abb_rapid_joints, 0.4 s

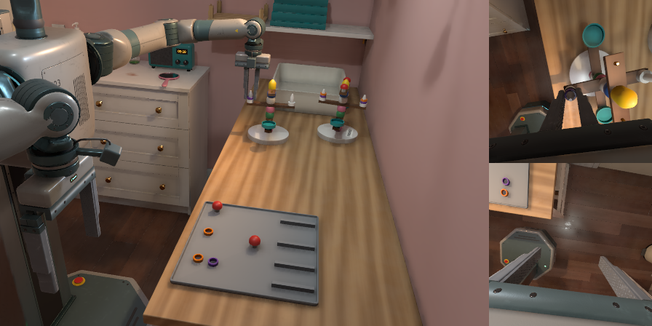R joints 107 86 -87 140 -74 102 -124, 343 -409 227, 0 0 -100, 0 -100 0, 128. L joints 82 83 -74 90 -91 98 -84, 493 655 171, 0 0 -100, 100 -1 0, 25. Torso joints 633. Base. Camera 685 -894 698, -11 88 -47, 99 16 5
T_ROB_R: MoveAbsJ [107.4,85.6,-87.5,140.1,-73.7,101.6,-123.8], vmax, fine, tool0;
T_ROB_R: g_MoveTo 128.0;
T_ROB_L: MoveAbsJ [82.2,82.8,-74.4,89.6,-91.1,97.8,-83.9], vmax, fine, tool0;
T_ROB_L: g_MoveTo 24.7;
Set_torso [633.4];
Set_base [0.0,0.0,0.0];

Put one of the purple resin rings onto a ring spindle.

T_ROB_L: MoveAbsJ [82.1,82.8,-74.4,89.4,-91.0,97.8,-84.0], vmax, fine, tool0;
T_ROB_L: g_MoveTo 39.7;
